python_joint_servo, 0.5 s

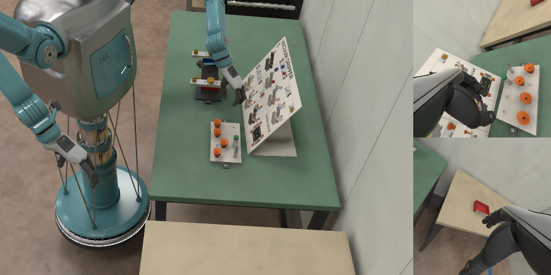R joints 10 143 -42 129 -30 5 157, 338 -455 1153, 0 0 -100, 100 0 0, 96, tips 15 -12 123, 21 106 124, 4 106 125. L joints 88 51 -104 109 -133 52 -117, 507 207 1008, 0 0 -100, -98 21 0, 33, tips 15 -23 124, 22 -71 125, 4 -72 125. Torso joints 413. Base. Camera 973 -1061 2198, -27 63 -72, 88 47 8
right.servo_j([0.169, 2.497, -0.731, 2.252, -0.531, 0.090, 2.738])
right.gripper.move(0.096)
right.move_thumb(0.015, -0.012, 0.123)
right.move_index(0.021, 0.106, 0.124)
right.move_middle(0.004, 0.106, 0.125)
left.servo_j([1.531, 0.894, -1.816, 1.903, -2.330, 0.913, -2.039])
left.gripper.move(0.033)
left.move_thumb(0.015, -0.023, 0.124)
left.move_index(0.022, -0.071, 0.125)
left.move_middle(0.004, -0.072, 0.125)
torso.move(0.413)
base.move(0.000, 0.000, 0.000)

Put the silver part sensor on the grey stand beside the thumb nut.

right.servo_j([0.171, 2.495, -0.732, 2.252, -0.531, 0.091, 2.737])
left.servo_j([1.440, 0.537, -1.822, 1.434, -2.220, 0.715, -2.251])
left.move_thumb(0.016, -0.023, 0.124)
left.move_middle(0.004, -0.071, 0.125)
